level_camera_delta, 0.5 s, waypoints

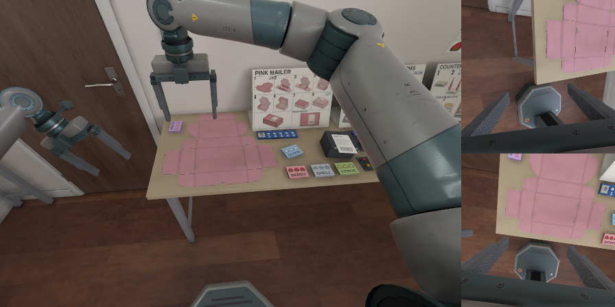R -118 337 455, 0 100 0, 100 0 9, 128. L -408 491 391, 42 91 -1, 89 -41 19, 128. Base. Head -5 48. Camera 658, 0 75 67, 100 0 0

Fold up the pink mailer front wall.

R505509498500500500500 L581457613506512539500 B500500500
